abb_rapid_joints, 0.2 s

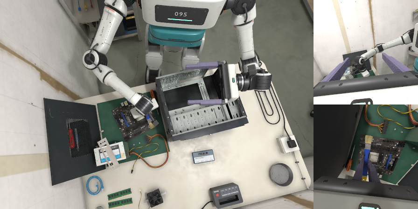R joints 68 25 -77 83 -107 98 24, 474 -133 805, -11 -7 -99, 54 -84 0, 17. L joints 31 26 -3 117 -75 75 -33, 423 56 1152, 11 -99 -7, -99 -11 0, 128. Torso joints 345. Base. Camera 660 -39 1802, -22 -3 -97, -10 100 -1
T_ROB_R: MoveAbsJ [67.7,24.6,-76.8,83.1,-107.3,98.0,23.7], vmax, fine, tool0;
T_ROB_R: g_MoveTo 16.7;
T_ROB_L: MoveAbsJ [31.1,26.4,-3.0,117.5,-75.3,75.4,-33.1], vmax, fine, tool0;
T_ROB_L: g_MoveTo 128.0;
Set_torso [345.2];
Set_base [0.0,0.0,0.0];

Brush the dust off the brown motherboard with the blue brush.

T_ROB_R: MoveAbsJ [68.2,31.5,-74.7,89.5,-107.0,96.8,22.7], vmax, fine, tool0;
T_ROB_R: g_MoveTo 0.0;
